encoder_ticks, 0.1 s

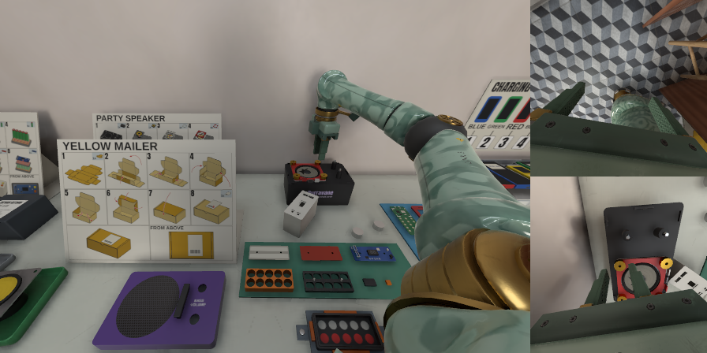R joints 116 75 -92 65 132 -124 157, 489 -612 959, 1 0 -100, -83 56 -1, 34. L joints 46 66 -71 113 78 -81 83, 381 327 640, 0 -1 -100, 17 -99 0, 110. Torso joints 217. Base. Head -44 34. Camera 185 -62 1269, 60 -58 -56, -69 -72 0
3367,2901,1004,2792,3551,638,3839,34,2576,2795,1239,3337,2936,1131,2996,110,217,0,0,2048,1548,2435

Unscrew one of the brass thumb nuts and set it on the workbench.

3347,2907,994,2800,3540,674,3900,34,2576,2795,1239,3336,2936,1130,2996,110,217,0,0,2048,1549,2435
